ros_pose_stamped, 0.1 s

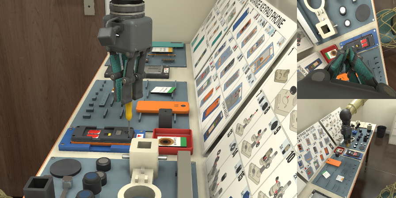R 638 -156 123, -1 0 -100, -77 63 1, 6. Base. Camera 726 -852 404, -6 92 -39, 100 7 0
pose: {position: {x: 0.6378, y: -0.1560, z: 0.1226}, orientation: {x: 0.427, y: -0.904, z: -0.001, w: 0.006}}
gripper: {position: 0.0063}
base: {forward: 0.0000, left: 0.0000, turn_left: 0.000}

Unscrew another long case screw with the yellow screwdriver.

pose: {position: {x: 0.6380, y: -0.1563, z: 0.1203}, orientation: {x: 0.438, y: -0.899, z: -0.002, w: 0.007}}
gripper: {position: 0.0000}
base: {forward: -0.0001, left: 0.0000, turn_left: 0.000}
